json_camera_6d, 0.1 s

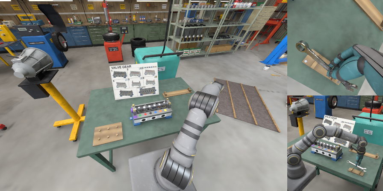R 430 118 719, 5 98 17, -8 -16 98, 0, tips 12 32 105, 19 44 105, 5 46 105. Base. Camera 652, 0 -72 -70
{"arm": {"position": [0.430, 0.118, 0.719], "rotation": [-0.996, 0.061, -0.067, -0.076, -0.162, 0.984], "gripper": 0.000, "thumb": [0.012, 0.032, 0.105], "index": [0.019, 0.044, 0.105], "middle": [0.005, 0.046, 0.105]}, "base": [0.000, 0.000, 0.000]}

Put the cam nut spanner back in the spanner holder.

{"arm": {"position": [0.437, 0.130, 0.726], "rotation": [-0.971, 0.163, -0.174, -0.204, -0.194, 0.959], "gripper": 0.000, "thumb": [0.014, 0.047, 0.100], "index": [0.018, 0.036, 0.102], "middle": [0.004, 0.041, 0.103]}, "base": [0.000, 0.000, 0.000]}
